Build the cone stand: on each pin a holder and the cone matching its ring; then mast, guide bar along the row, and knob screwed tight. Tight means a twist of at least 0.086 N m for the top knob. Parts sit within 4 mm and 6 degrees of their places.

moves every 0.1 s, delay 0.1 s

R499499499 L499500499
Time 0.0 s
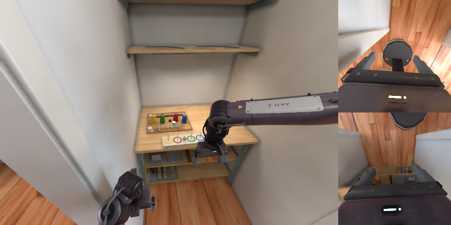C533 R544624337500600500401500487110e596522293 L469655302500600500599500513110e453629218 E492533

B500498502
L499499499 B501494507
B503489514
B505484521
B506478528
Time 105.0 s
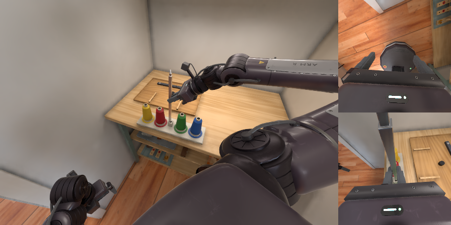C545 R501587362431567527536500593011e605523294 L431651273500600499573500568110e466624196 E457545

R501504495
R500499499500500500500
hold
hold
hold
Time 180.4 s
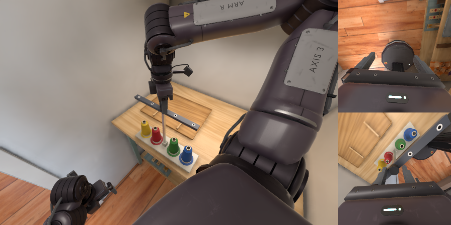C545 R495582342500600500524500403050e566499320 L432651273500600500573500568110e467624196 E457545

hold
hold
R500494498
R500485498
R498482488
R495487471
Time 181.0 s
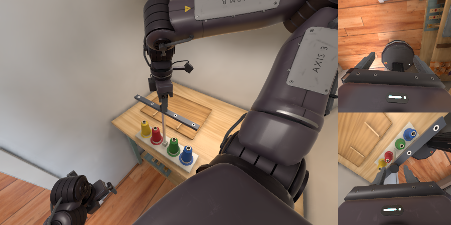C545 R495579342500600500523500403050e566498319 L432651273500600499573500568110e467624196 E457545

R492494458
R491498453
R491499454
R491500458
R493500465
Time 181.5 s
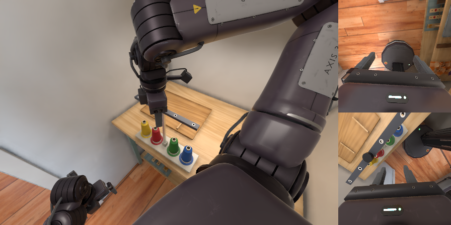C545 R490576320500600501523501403050e566496316 L432651273500600499573500568110e467624196 E457545

R495499474
R497499484
R499500493
R500500497
hold
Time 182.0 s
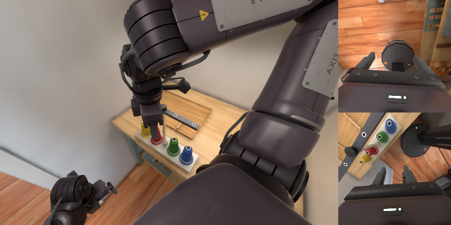C545 R488576311500600500523500403050e565494316 L432651273500600499573500568110e467624196 E457545

hold
hold
hold
hold
hold
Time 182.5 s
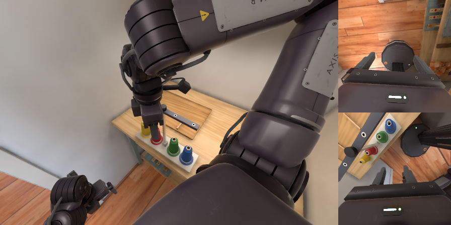C545 R488576311500600500523500403050e565495316 L432651273500600500573500568110e467624196 E457545

hold
hold
hold
hold
hold
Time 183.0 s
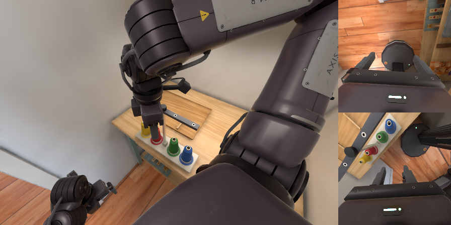C545 R488576311500600500523500403050e565495316 L432651273500600500573500568110e467624196 E457545

done
